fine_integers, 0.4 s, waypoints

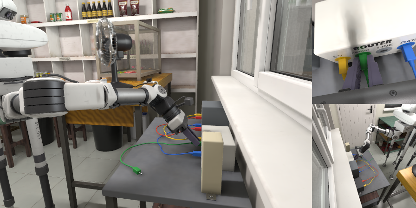R 871 155 789, 66 3 -75, 6 -100 1, 14. Base. Camera 927 -535 1095, -28 93 -23, 96 28 -3
87142,15498,78927,-29255,-967,-11049,1375,0,0,0

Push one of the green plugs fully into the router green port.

87252,15528,78927,-29155,-999,-11204,2975,-17,-1,-2
